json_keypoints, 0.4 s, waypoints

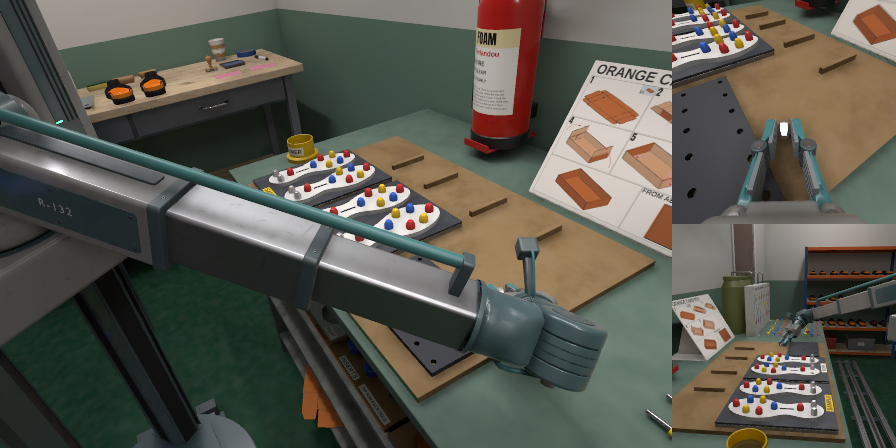R 678 342 30, -38 80 -47, 90 43 0, 17. Base. Camera 740 -208 525, -46 70 -54, 87 47 -12
{"arm": {"points": [723.5, 246.1, 86.7, 660.9, 333.7, 30.4, 694.7, 349.8, 30.5]}, "base": [0.0, 0.0, 0.000]}

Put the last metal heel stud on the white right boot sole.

{"arm": {"points": [698.1, 257.3, 143.1, 645.2, 342.3, 76.2, 660.2, 354.5, 83.0]}, "base": [0.1, 0.0, 0.000]}
